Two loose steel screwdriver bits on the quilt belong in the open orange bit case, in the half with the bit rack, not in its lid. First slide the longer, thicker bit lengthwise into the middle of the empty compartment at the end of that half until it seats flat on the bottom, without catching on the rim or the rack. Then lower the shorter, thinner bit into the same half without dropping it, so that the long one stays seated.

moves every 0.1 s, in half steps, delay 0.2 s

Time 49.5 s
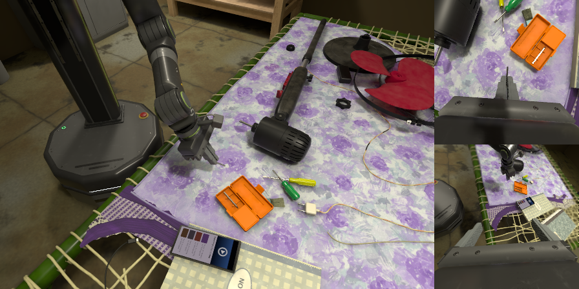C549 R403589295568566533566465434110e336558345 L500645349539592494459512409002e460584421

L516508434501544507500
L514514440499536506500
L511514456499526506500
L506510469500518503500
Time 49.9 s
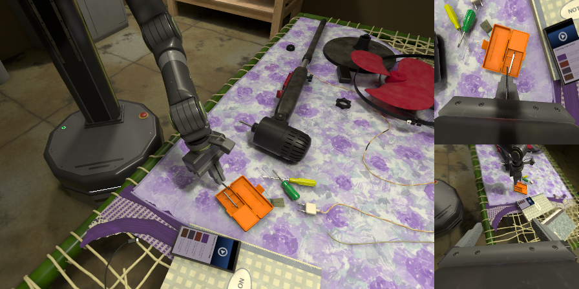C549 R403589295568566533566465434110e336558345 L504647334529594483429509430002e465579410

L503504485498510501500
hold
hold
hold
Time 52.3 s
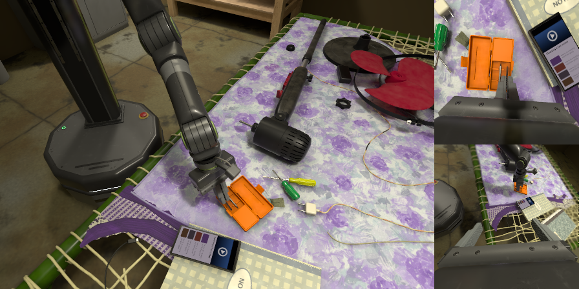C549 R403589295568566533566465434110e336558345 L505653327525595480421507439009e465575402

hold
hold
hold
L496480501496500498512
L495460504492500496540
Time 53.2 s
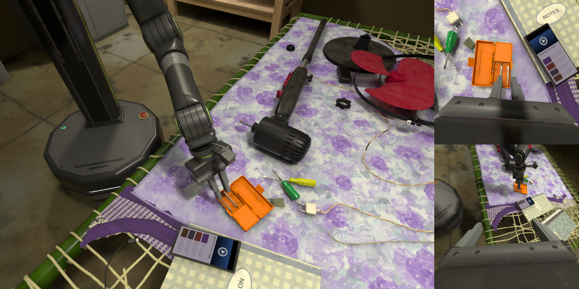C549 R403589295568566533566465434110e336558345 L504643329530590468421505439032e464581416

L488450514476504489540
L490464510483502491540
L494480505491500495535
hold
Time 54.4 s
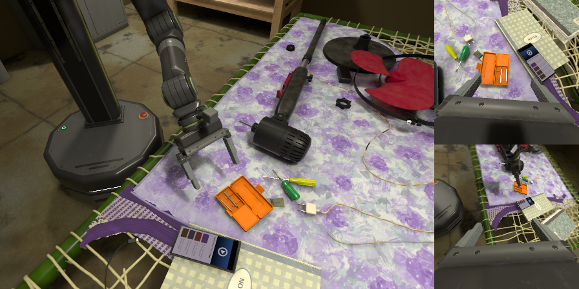C549 R403589295568566533566465434110e336558345 L501631333538579451420500440110e462584431

hold
hold
hold
hold
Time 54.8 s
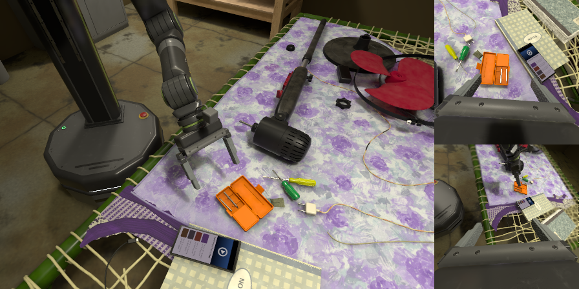C549 R403589295568566533566465434110e336558345 L501631333538579451420500440110e462584431

done
